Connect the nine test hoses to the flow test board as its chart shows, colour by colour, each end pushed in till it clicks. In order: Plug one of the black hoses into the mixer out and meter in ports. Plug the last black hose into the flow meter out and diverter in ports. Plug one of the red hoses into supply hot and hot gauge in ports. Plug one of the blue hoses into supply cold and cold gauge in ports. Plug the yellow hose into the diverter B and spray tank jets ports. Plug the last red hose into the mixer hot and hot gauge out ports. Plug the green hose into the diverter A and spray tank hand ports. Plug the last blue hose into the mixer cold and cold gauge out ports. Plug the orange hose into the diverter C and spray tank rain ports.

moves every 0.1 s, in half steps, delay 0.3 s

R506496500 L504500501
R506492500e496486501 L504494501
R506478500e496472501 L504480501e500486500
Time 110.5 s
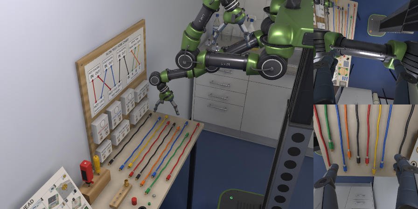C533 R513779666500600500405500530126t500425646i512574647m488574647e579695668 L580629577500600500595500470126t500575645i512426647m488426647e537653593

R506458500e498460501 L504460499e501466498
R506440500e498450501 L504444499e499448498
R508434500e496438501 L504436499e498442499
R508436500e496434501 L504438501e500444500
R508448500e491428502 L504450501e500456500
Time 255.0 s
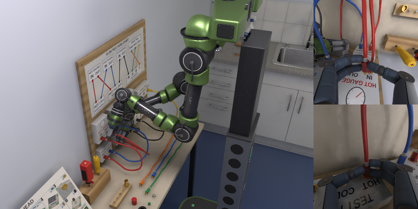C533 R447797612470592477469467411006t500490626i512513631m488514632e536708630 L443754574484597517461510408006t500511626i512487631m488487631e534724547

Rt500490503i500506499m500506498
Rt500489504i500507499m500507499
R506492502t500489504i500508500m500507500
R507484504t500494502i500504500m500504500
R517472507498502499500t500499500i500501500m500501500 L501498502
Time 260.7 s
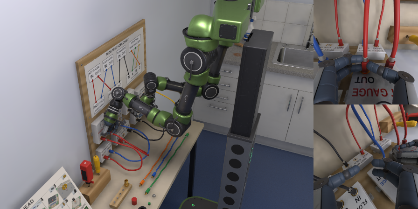C533 R470756617447580472447444436025t500479630i512520630m488520630e571723640 L435763587485599506453499412006t500510625i512487631m488486632e524722555

hold
L509496498
L509496498
hold
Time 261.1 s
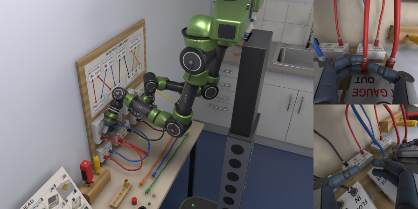C533 R469756618447580472447444437025t500479630i512520630m488520630e571723640 L435763587484599507452498412006t500510625i512487631m488486632e525722554

hold
L504496499i500516490m500518489
L504498501t500490494i500511493m500512492
Lt500501500i500501497m500502496
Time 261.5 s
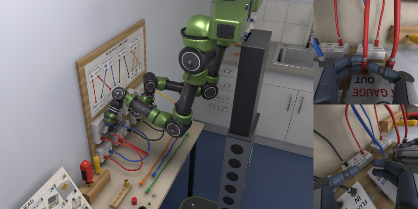C533 R469756618447580472447444436025t500479630i512520630m488520630e571723640 L435763587484599507453499412006t500510625i512487631m488486632e525723554

L504496499t500510504i500494500m500495499
L504492499t500512504i500493499m500493499
L505486497t500512504i500492500m500493500
R504498501 L512472493t500505501i500496500m500496500
R511498499499502502500 L519460485500496500500t500501500i500499500m500499500
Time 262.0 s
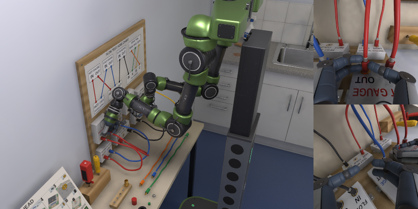C533 R470756618447580472447444436025t500479630i512520630m488520630e572723640 L436762586484599507453498412017t500517628i512483630m488483630e525722554

R530496496499508504500 L528454466502488501500
R554494493498514506500 L533456449503478503500t500499500
R582496490496522507500 L537466429505468504500t500499500
R599500489494530507500 L536476417507460504500
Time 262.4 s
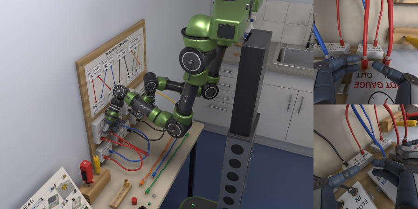C533 R471756618446580473447443437025t500479630i512520630m488520630e573723641 L438757584484598507454499411025t500522629i512480630m488479631e527723553

R609508492494534507500 L534490410509456505500
R610516494495538503500 L535498408509454505500
R606526501496538499500 L534508410510454503500
R603532504495540496500 L536516410510454503500
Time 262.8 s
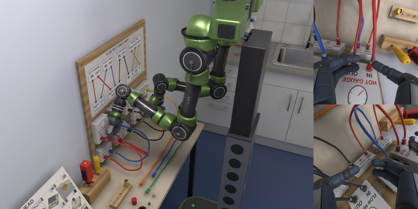C533 R485756616440577480440439447025t500479630i512520630m488520630e588724644 L443752571480598507474502404024t500521629i512480630m488480631e533724548

R599540512498540493500 L539526413510454503500
R597546517498540491500 L541532414507454504500
R591550524501540490500 L545540417507452504500
R587554531501540488500 L545546421507452504500
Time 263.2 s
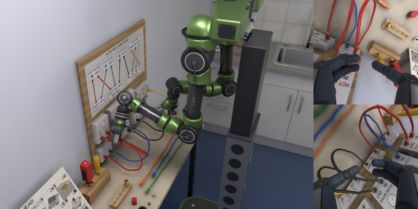C533 R502761617437577492429439464025t500479630i512520630m488520630e602723651 L449755556476597508500508400024t500521629i512480630m488480631e540724544

R580556533502540486500 L550554427505452504500
R577558537502538484500 L551560431505454504500
R570560539502538484500 L553568438503454505500
R566560540501538482500 L556572443503452505500
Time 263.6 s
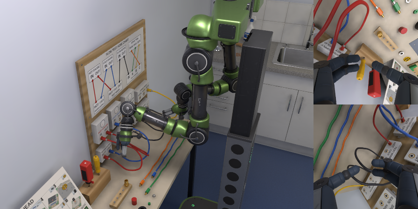C533 R517770622442581507419444481025t500479630i512520630m488520630e610721657 L456762543472596505527513405024t500521629i512480630m488480631e549724542

R561562540501538482500 L559578452503452505500
R557562541501536482500 L562582459505452505500
R552562542501536482500 L565584471505454505500
R548564543499538481500 L566586479505454505500
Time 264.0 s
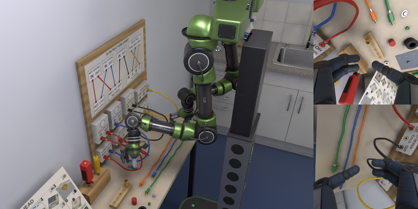C533 R528780628453586520412453500025t500479630i512520630m488520630e614719659 L464774533469595499551516416024t500521629i512480630m488480631e558723542

R546566542499538481500 L567588490505452505500
R542566541499538481500 L566586500505452505500
R540566543499538481500 L563582512505454505500
R536562541499538481500 L560574521507458504500
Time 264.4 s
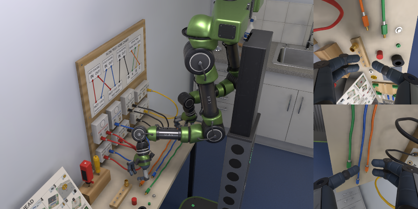C533 R537791636468591528409462519025t500479630i512520630m488520630e617719657 L475789529467594493571520433024t500521629i512480630m488480631e566721543

R532552534501532484500 L547558524507468504500
R522538525501524488500 L534542520505476504500
R513520514 L519522514
hold
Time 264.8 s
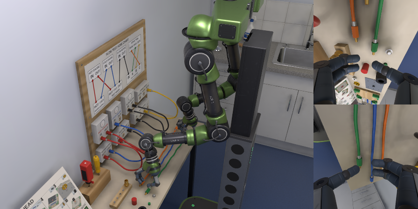C533 R544802643485593533412472539025t500479630i512520630m488520630e616720652 L485801531467593488585524453024t500521629i512480630m488480631e571720542

R504502501
hold
L500500500
hold
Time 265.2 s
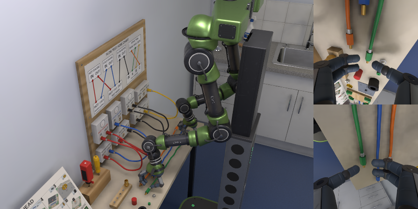C533 R546804644489593534414474543025t500479630i512520630m488520630e616720650 L487804533467593487587526458024t500521629i512480630m488480631e572720541

hold
R500500500
R498500499 L498500499
hold
R498500499
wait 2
R500508500499500498500 L501508498499500498500
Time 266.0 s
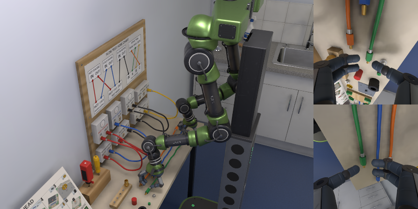C533 R545804644489593534414474543025t500479630i512520630m488520630e616720650 L487804533467593487587526458024t500521629i512480630m488480631e571720541

R499516502497502495500 L501516498498502493500
R498528501496502491500 L501528498495504490500
R498536501495502488500 L502536501495506488500
R496536501495500490500 L502536501495504490500
R499532502496500493500 L500532500498502493500
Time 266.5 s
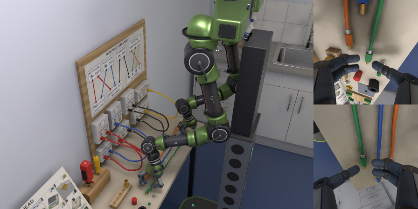C533 R545807645492594533413477544025t500479630i512520630m488520630e614721649 L487807532469594486588523457024t500521629i512480630m488480631e569720542

R500522500 L502522501
R502514501 L502512501
L502506501
hold
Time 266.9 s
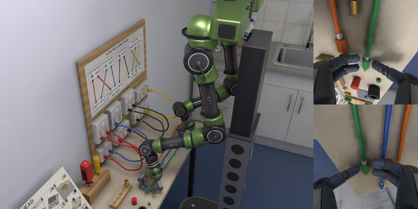C533 R545812645497595531412482545024t500479629i512520630m488520630e609722648 L487812532473595485588517455024t500521629i512480630m488480631e565721541

hold
Rt500497502 Lt500502502
hold
Lt500503502
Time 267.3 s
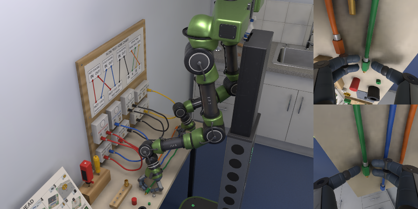C533 R545813644497595531412483545023t500481628i512520630m488520630e609722647 L487813532474595485588517455023t500520628i512480630m488480631e565722541

Rt500503502i500495500m500495500 Lt500497502i500505500m500505500
R500506500 L500506500
R500508500 L500508500t500497501m500505500
R498510501t500503501i500495500m500495500 L500510500t500496501i500505500m500505500
R498510501t500503501i500495500m500495500 L498510501t500497501i500505500m500505500
Rt500501501i500495500m500501500 L498510501t500499502m500500499
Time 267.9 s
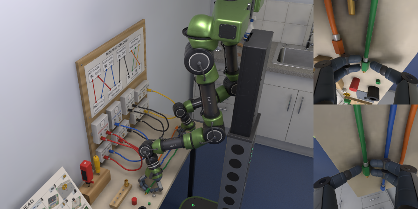C533 R545813644497595530412483545015t500484628i512516630m488516630e609722647 L488813532474595485588517455015t500516628i512484630m488484631e565722541

R498510501t500501499i500498498m500497498 L498510501t500499500i500502499m500504498
Rt500509495i500492495m500491495 Lt500491494i500508495m500510494
R498506501t500516489i500486491m500485491 L498506501t500484489i500514491m500516491
R498498501502500501500t500517489i500485492m500484491 L498498501t500483488i500515491m500517490
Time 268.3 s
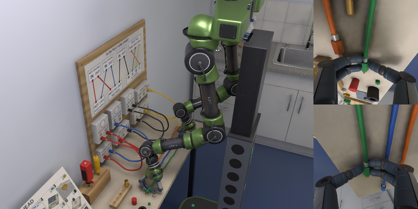C533 R546813644497595530412483545011t500486627i512514631m488515631e609722647 L488813532473595485588517455011t500514628i512486631m488485631e565722541

R498482501503500505500 L499482502503502505500
R499462502505500510500m500484491 L503462503504502509500
R502442507508498515500t500513493m500485492 L510440509507510512500t500486491i500515491
R504430514512494518500t500510495i500488493m500487493 L519424522509518511500t500489494i500513493m500514492
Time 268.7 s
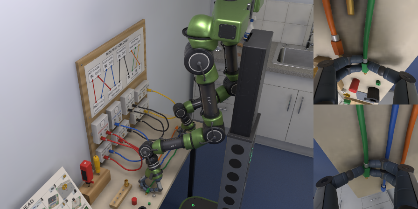C533 R545813644496595531412482545007t500490624i512514630m488514630e610722648 L487813533473595485587518455006t500510624i512487630m488486630e565722541

R502424521515488519500t500509496i500488494m500488494 L529418535510530507500t500491496i500511494m500512494
R501424527516484517500 L537416546510538503500t500490495i500512494m500513493
R498424529516482515500t500510494i500487493m500487493 L542422549511544499500t500488493i500514492m500514492
R496426528517480513500t500511494 L546430551512546495500t500486491i500515491m500516490
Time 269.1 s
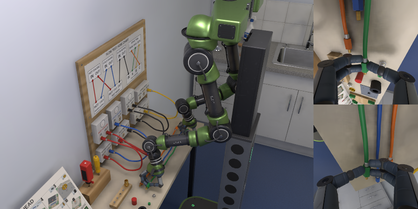C533 R545802646486592536413471541007t500490625i512514631m488514631e617719650 L489802536466594492582525449007t500510625i512487630m488486631e575718540

R494430527517478513500t500513492i500485491m500485491 L550440552515546490500t500485490i500516490
R493434525520476512500t500514491i500484490m500484490 L550452550518544487500m500517489
R491442523520474510500t500513492i500485491m500485491 L550462550521542485500
R488448520521474508500t500510495i500488493m500488493 L546472549523540484500
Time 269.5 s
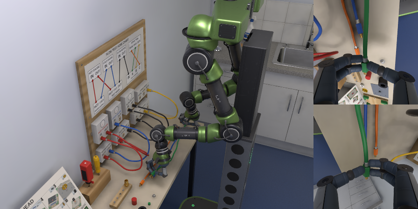C533 R544790651474587542412461528007t500490625i512513631m488514631e624716654 L497789544468595507567528431006t500510625i512487630m488486631e585714534

R485456516521474508500 L544478550526538482500t500488493i500514492m500515491
R484462514521474506500 L538484550528538483500t500490495i500512494m500512493
R484468512522472504500 L531486552530536484500
R482474512522472502500 L524486553531536486500
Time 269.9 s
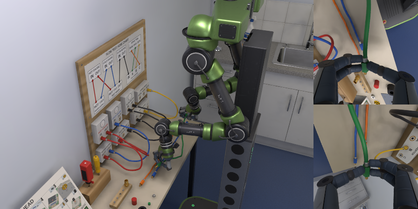C533 R542780655463580547412454509007t500490625i512513631m488514631e628714657 L505784553481595525552531421006t500510625i512487630m488486631e589711531

R481478509524474503500 L518484555533534487500
R479484509524474503500 L511482555532534488500
R477486506526474503500 L503478555533534493500
R477488506526474503500 L499472554534536497500
